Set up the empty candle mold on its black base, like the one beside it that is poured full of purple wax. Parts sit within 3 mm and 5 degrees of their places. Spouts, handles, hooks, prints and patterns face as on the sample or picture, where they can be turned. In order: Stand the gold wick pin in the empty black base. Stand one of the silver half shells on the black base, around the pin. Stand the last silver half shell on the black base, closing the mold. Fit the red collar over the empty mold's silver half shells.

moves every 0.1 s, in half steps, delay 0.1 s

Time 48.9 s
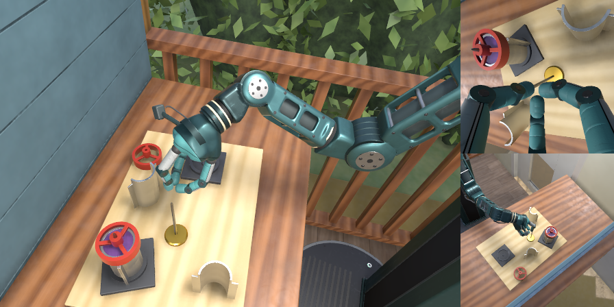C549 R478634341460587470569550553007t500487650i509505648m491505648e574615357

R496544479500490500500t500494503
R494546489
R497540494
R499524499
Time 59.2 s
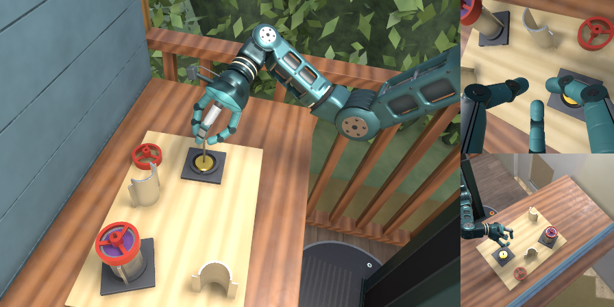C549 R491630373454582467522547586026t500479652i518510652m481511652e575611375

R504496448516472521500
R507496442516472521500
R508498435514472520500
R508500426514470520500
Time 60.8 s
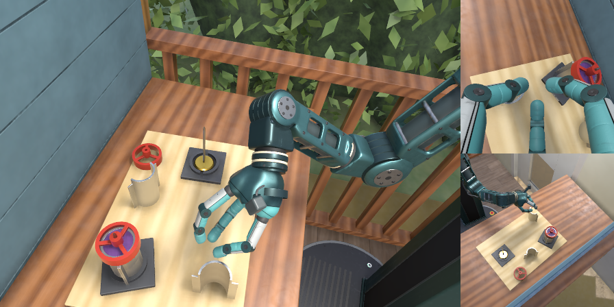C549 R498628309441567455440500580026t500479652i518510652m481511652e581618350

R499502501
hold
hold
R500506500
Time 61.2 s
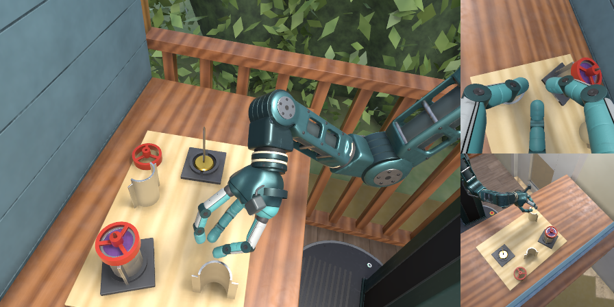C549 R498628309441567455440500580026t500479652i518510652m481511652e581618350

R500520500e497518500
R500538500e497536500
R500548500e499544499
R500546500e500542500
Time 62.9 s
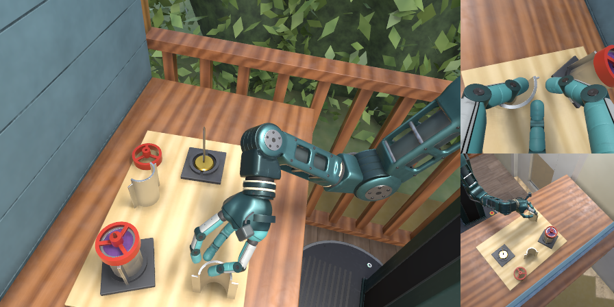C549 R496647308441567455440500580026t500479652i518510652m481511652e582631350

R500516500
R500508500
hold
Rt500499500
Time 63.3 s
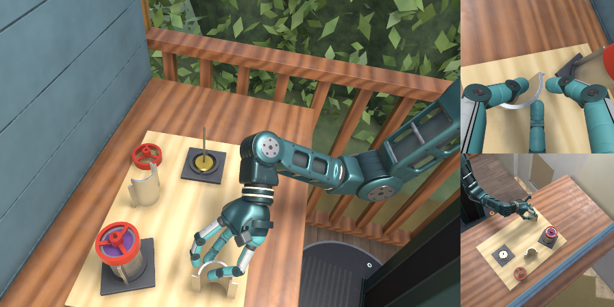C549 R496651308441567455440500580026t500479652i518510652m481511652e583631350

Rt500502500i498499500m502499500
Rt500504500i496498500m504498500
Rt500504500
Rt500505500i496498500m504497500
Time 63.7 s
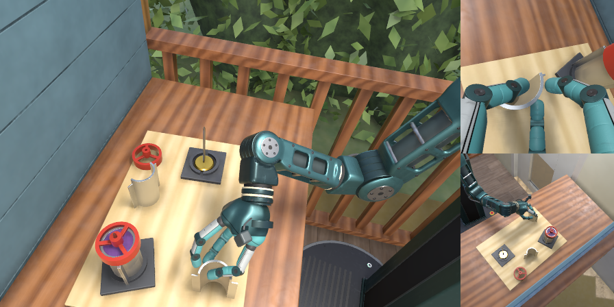C549 R496651308441567455440500580022t500481652i517510652m483510652e583631350

Rt500504500i496498500m504497500
Rt500504500i496498500m504497500
Rt500505500i496498500m505497500
Ri496497500m505497500
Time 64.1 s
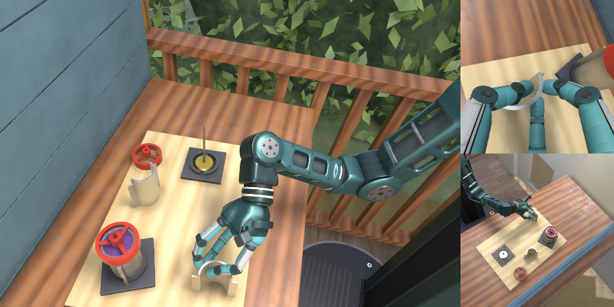C549 R496651308441567455440500580012t500486652i512507653m487507653e583631350

Rt500505500i495497500m505497500
Rt500505497i493496496m507496496
Rt500516490i481489486m520488485
Rt500526482i471483474m531482473
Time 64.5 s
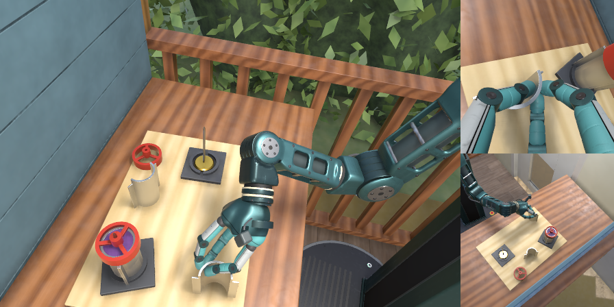C549 R496651308441567455440500580005t500489653i509505653m491505654e583631350

R500498500t500529480i471483473m531482471
R500484500i472484475m529483473
R500468500t500528481i473484476m530483472
R500460500i474484477
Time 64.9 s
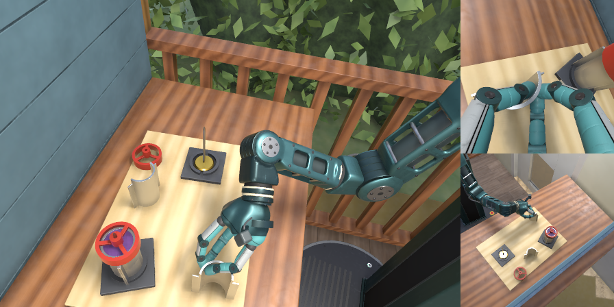C549 R496649308441567455440500580000t500489652i505503650m494503651e582631350

R500462500
R500478500
hold
Ri474484477
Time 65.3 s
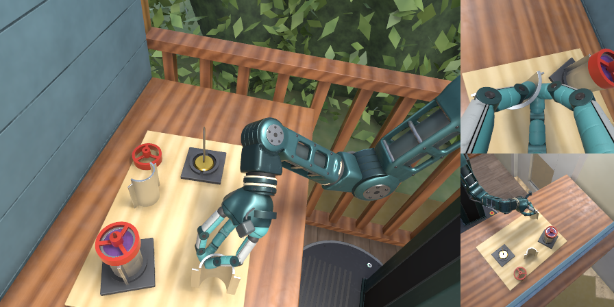C549 R496642308441567455440500580000t500489652i505503650m494503651e580630350

Ri475483477
R501502504500502500500i475483477
R503502517500508500500i475483477
R504500533500516500500t499528480i475483478
R509502551499524499500t500527481i472484474
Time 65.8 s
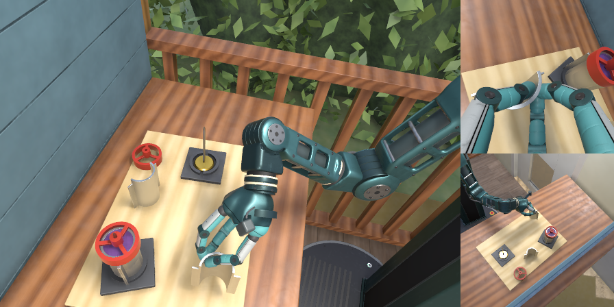C549 R496642310440567457442500581000t500489652i505503650m494503651e581631350

R511502565499530499500
R511502574499534499500
R511502579500536500500
R511502579500538500500
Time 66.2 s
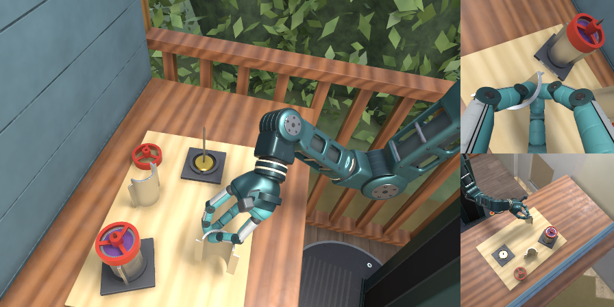C549 R498642323432567470460501592000t500489652i505503650m494503651e589633352

R511502579499538499500
R510500578499538499500
R509500579499538499500
R509502576499538499500
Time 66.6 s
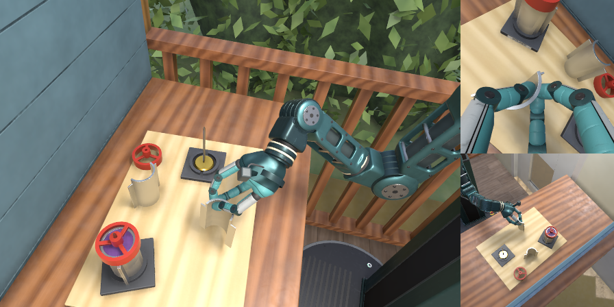C549 R500642341427567489487502599000t500489652i505503650m494503651e597636354

R507502575500538500500
R506502571500538500500
R504500569500538500500
R504500566500538497500
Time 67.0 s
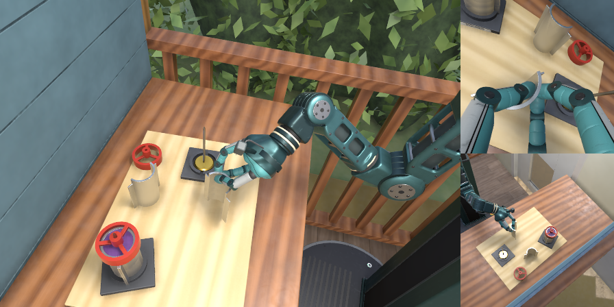C549 R502642358427568509515503599000t500489652i505503650m494503651e601636354

R501498564500538497500
R499498561500538500500
R497500557500536500500
R496500552499538499500
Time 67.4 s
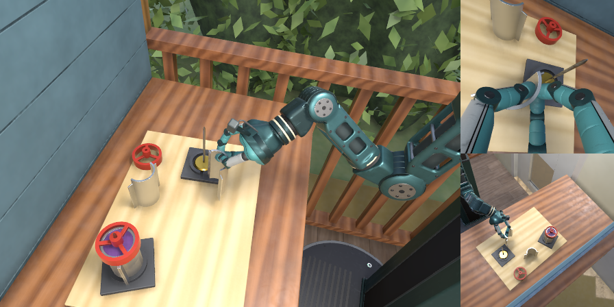C549 R502641373433569529542503591000t500489652i505503650m494503651e602637355

R493496550500538497500
R493496547501536499500
R492498545500536500500
R493502538500532500500
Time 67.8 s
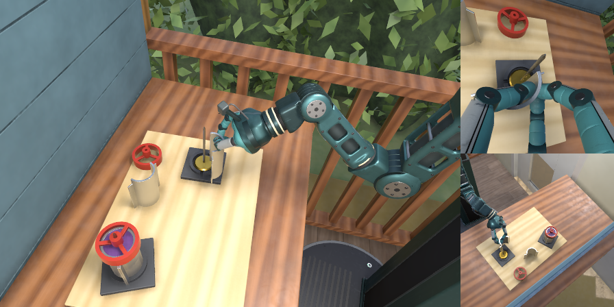C549 R501641384445570546565503576000t500489652i505503650m494503651e599636355

R493502530500524500500
R492512520500514500500
R489518511500508500500
R493514504
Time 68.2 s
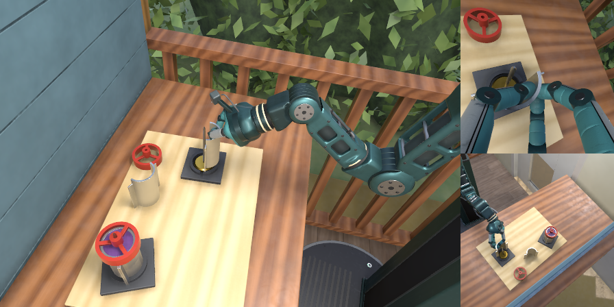C549 R500642391454570555578503562000t500489652i505503650m494503651e595635356

R497506500
hold
hold
R497506500
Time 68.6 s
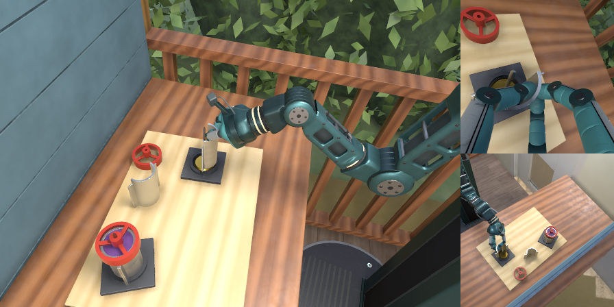C549 R499643392455570555579502561000t500489652i505503650m494503651e595635356

R496514499
R496516499
R499514499
R501512499
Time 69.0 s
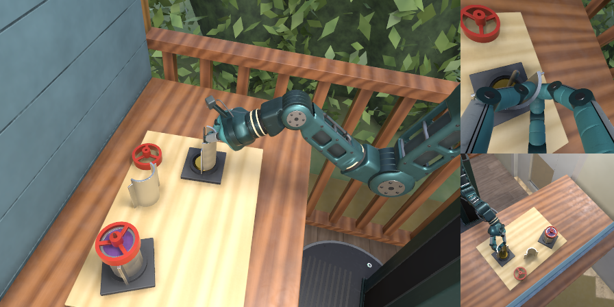C549 R498646392455570555579502561000t500489652i505503650m494503651e595635356

R503512500
R503512500
R500512500
hold
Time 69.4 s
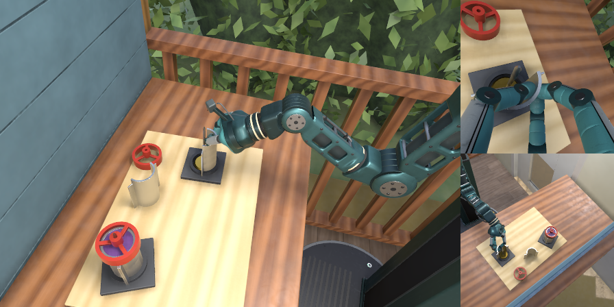C549 R498648392455570555579503561000t500489652i505503650m494503651e596635355

hold
hold
Rt500515492i484491489m517490488
Rt500501500i499500500m501500500
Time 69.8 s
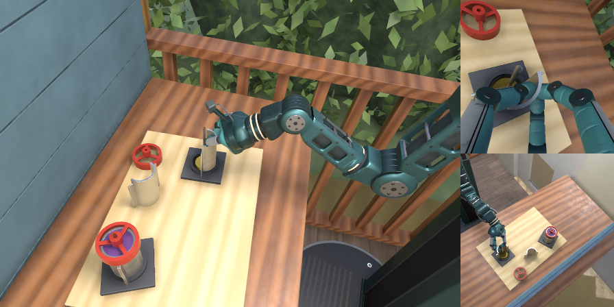C549 R498648392455570555579503561000t500489652i505503650m494503650e597635355

Rt500499500i501500500m499500500
Rt500499500i501501500m499501500
R500506500t500499499i501501499m499501499
Rt500499499m498501499
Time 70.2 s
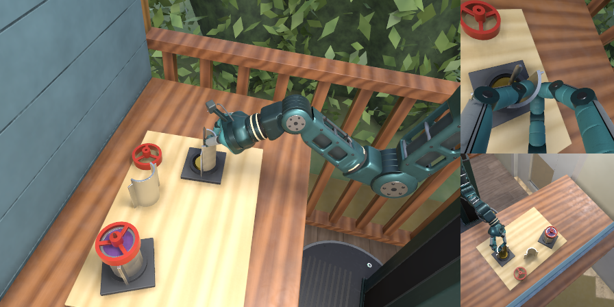C549 R498648392455570555579503561004t500486653i508504650m492504651e597635355

hold
Ri501501500
hold
hold
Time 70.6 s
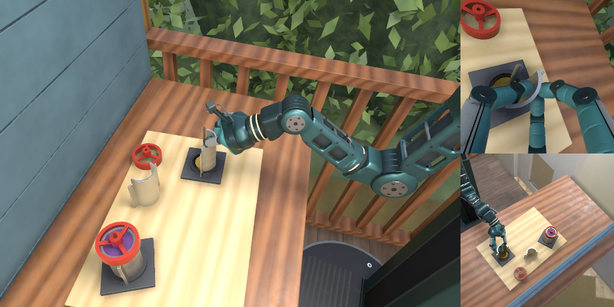C549 R498648392455570555579503561007t500485652i508505650m491505650e597635355

R500482500
R501460501501498499500
R503450500503496500500
R503452497504494499500
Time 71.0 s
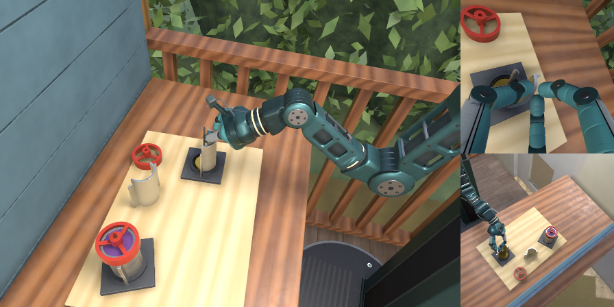C549 R499643392455570555578502562007t500485652i509505650m491505650e595635356

R504468490507488499500i502501501m498501501
R506484483511480500500i503502502m497502502
R507492476516474501500t500499501i504502502m496502502
R507496473517470500500
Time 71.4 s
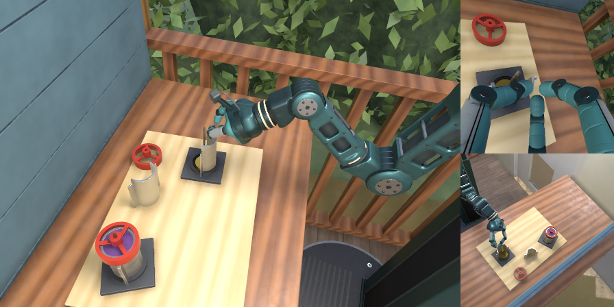C549 R499636389448566554571497570010t500485652i511506651m489507652e594635356

R503498475518468499500i502501501
R497500477518466499500
R490502476517466500500
R483502477517468500500
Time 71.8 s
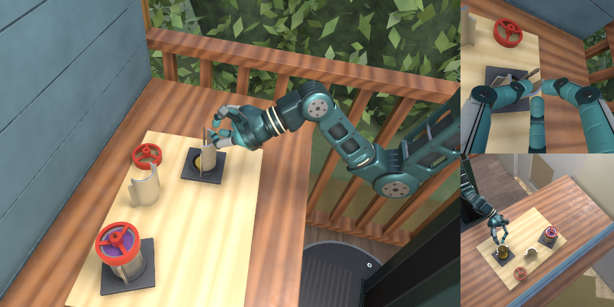C549 R499635383436559549552486584014t500484653i513508652m487508652e598636355

R480502477516468499500
R476502479514466500500
R473504479516466499500
R472506480516466499500
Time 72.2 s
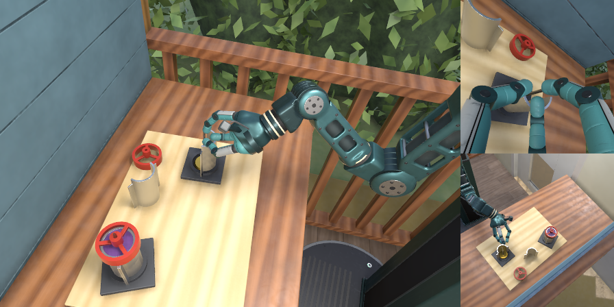C549 R494635378425554539530475592014t500484653i513508652m487508652e596635356

R469504480516466499500
R469504480516466499500
R466504480513466499500
R466506480513466499500
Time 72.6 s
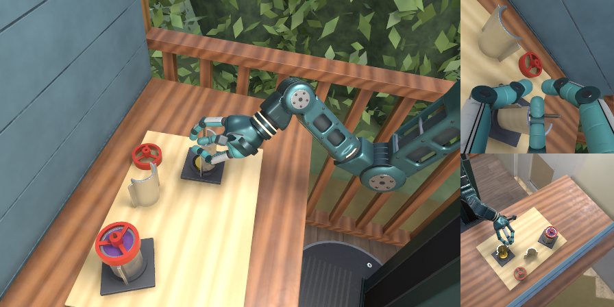C549 R487636373418551525506464593014t500484653i513508652m487508652e591634358

R465506482516466499500
R467506482516466499500
R467506482516468499500
R469504483514468497500
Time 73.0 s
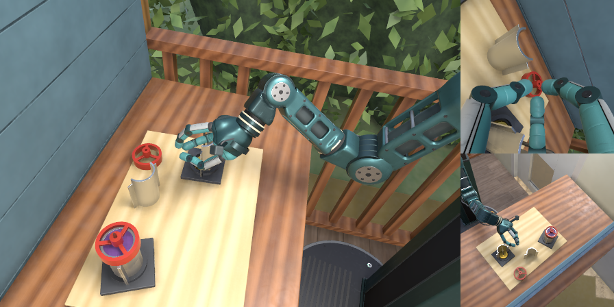C549 R480637369414550509483454587014t500484653i513508652m487508652e583631361

R469504483514466497500
R470504484514466497500
R472506486514466497500
R475506486514466497500
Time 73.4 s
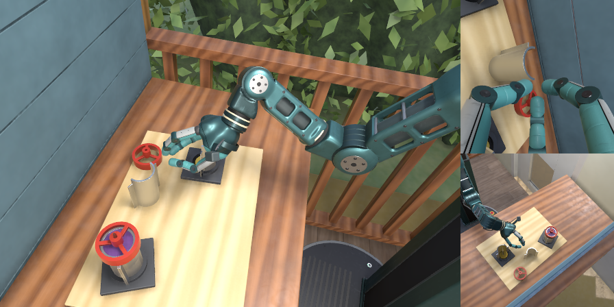C549 R473637365415551493461445574014t500484653i513508652m487508652e574626363

R476506484516466499500
R477504486517468497500
R480504489516468496500
R482504490514466497500
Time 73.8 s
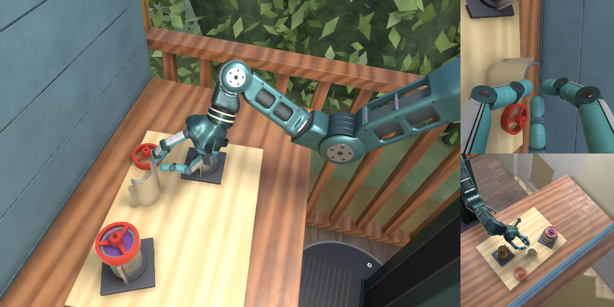C549 R468638361419555478444438555014t500484653i513508652m487508652e565620365

R483504492514466497500
R486504492516468496500
R489504492516468496500
R490504490516468496500
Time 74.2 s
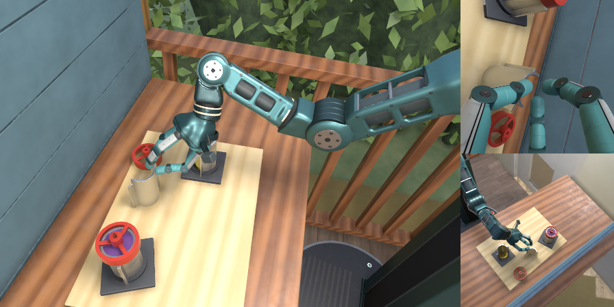C549 R465639359428560465431435532014t500484653i513508652m487508652e557612367

R490502493516470496500
R492504494513472496500
R492504494508478497500
R493502496507484499500
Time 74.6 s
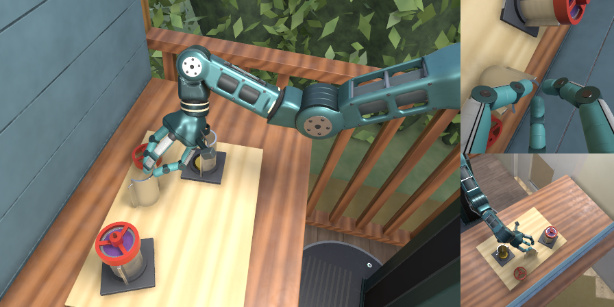C549 R463640357438565456424435510014t500484653i513508652m487508652e549604368

hold
hold
hold
R496516496500500500500t500495500i505503500m495503500
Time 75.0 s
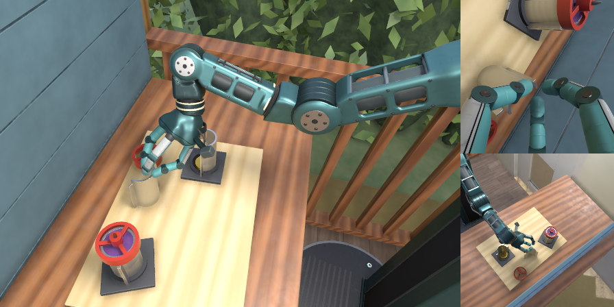C549 R463639357441567455424435504014t500484653i513508652m487508652e547600368

R493530493t500494500
R493540496500498500500
R496544499
R499540499m499501500
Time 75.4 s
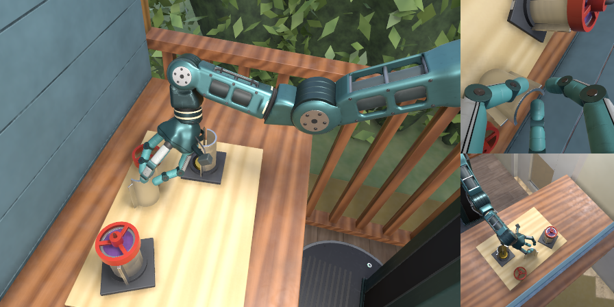C549 R461646356441567454424435503025t500479653i518510652m482510652e546600367

R500530500
R500516500
R500506500
hold
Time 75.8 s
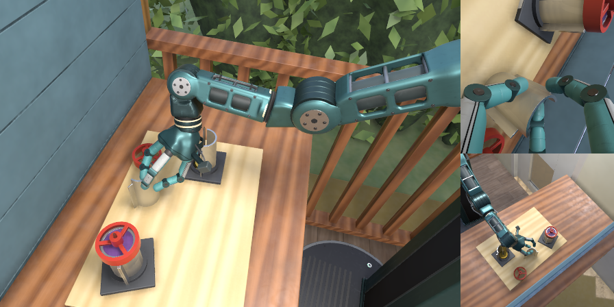C549 R461651355441567454424435504026t500478653i518510652m482511652e546600367

hold
Rt500503500i498499500m502499500
Rt500505500i496498500m504498500
Rt500505500
Rt500505500i496498500m504498500
Rt500505500i496498500m504498500
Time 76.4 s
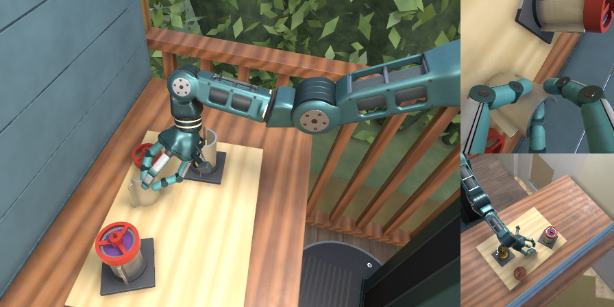C549 R461651355441567454424435504018t500483653i515509652m485509652e546600367

Rt500505500i496498500m504498500
Rt500505500i496497500m504498500
Rt500505500i495497500m504498500
Rt500505500i495497500m505497500
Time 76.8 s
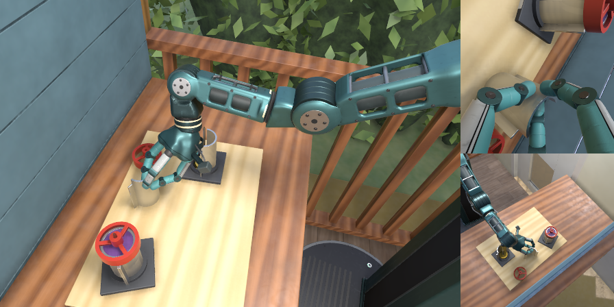C549 R461651355441567454424435504007t500489653i511506653m489507653e546600367

Rt500501500i495497500m500500499
Rt500502499i498499499m503499499
Rt500513493i486492490m516491490
Rt500523485i474485478m529483478
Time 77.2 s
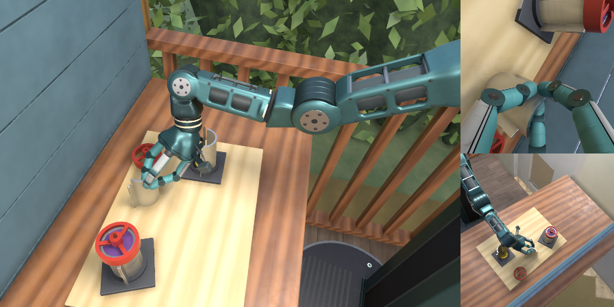C549 R461651355441567454424435504004t500491653i507504653m489506653e546600367

Rt500528480i467481469m536479468
R500498500i468482470
R500484500m534480469
R500468500
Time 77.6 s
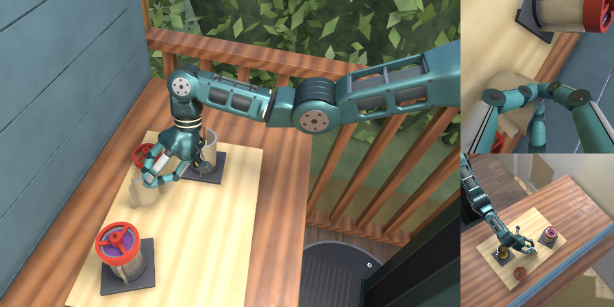C549 R461650355441567454424436504000t500494651i505503651m491505652e546600367

R499460501
R500462500
R501478501
hold
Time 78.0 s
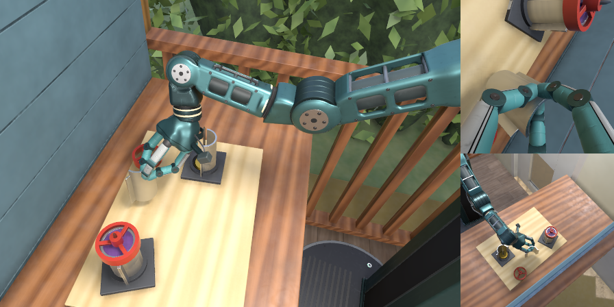C549 R461642355441567454424435504000t500494651i505503651m491505652e546599367

hold
hold
hold
R500500500500508500500
R501500499500516500500
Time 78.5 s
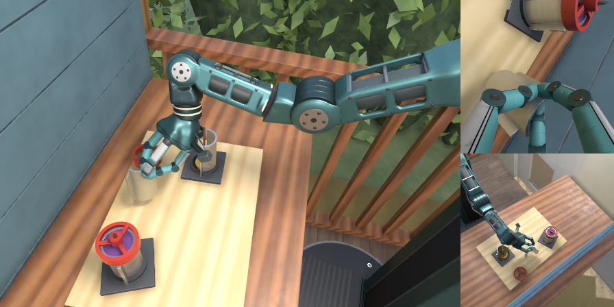C549 R461642356441567455424435504000t500494651i505503651m491505652e546599367

R503502497501522499500
R501500499501528499500
R501502499500534500500
R503502497500536500500
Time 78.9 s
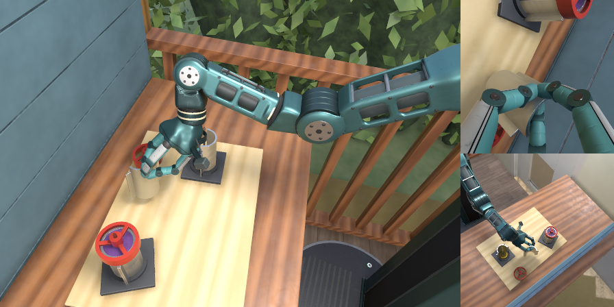C549 R461642356434568467425436518000t500494651i505503651m491505652e549604365

R503502497500538500500
R500500497500538500500
R500502497500538500500m534481470
R501502499501538499500
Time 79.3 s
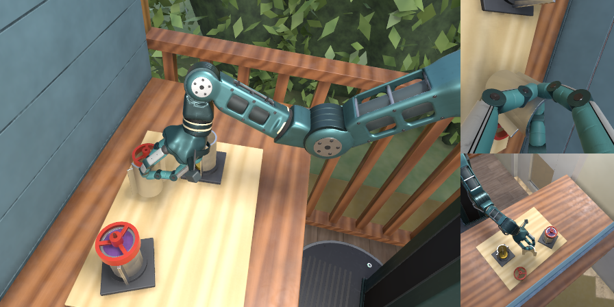C549 R461642356428568486433436538000t500494651i505503651m491505652e553610361

R501502499500538497500m534481470
R501500499499538499500
R501500499500538500500
R501500501500538500500
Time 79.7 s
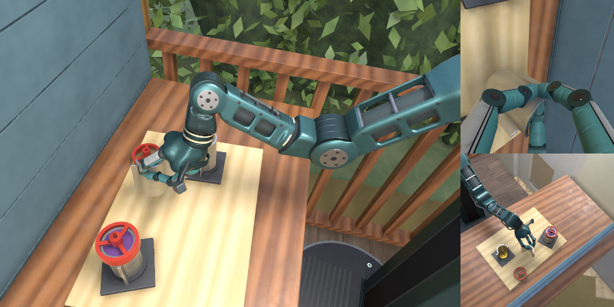C549 R462642356428569507446437556000t500494651i505503651m491505652e556613356

R503502503501538499500
R503502506501538499500
R504502507500538500500
R506502508500538500500m534481470
